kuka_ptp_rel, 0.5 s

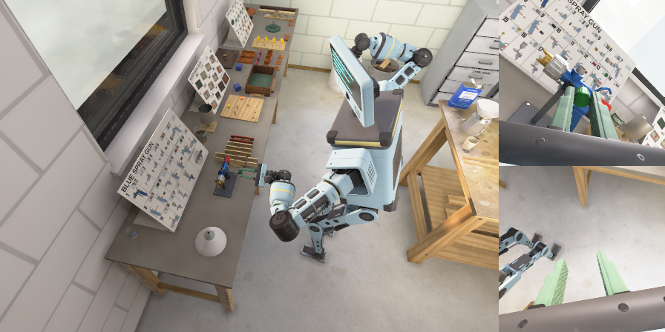R joints 78 125 -30 131 131 -80 158, 268 -417 1162, 26 21 -94, 65 -76 1, 40. L joints 80 63 -95 131 -35 -90 134, 508 317 980, 96 28 0, 24 -84 49, 21. Torso joints 438. Base. Camera 120 1015 2079, 27 -54 -79, -89 -45 1

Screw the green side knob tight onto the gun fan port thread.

R: PTP_REL {A1 0.18, A2 0.03, A3 -0.42, A4 -0.17, A5 -0.07, A6 -0.01, A7 -0.33}
L: PTP_REL {A1 0.53, A2 -3.72, A3 1.53, A4 -3.68, A5 1.67, A6 0.66, A7 -1.08}
L: GRIP(13.4)
SET_base({forward -0.2, left -1.1, turn_left -0.01})
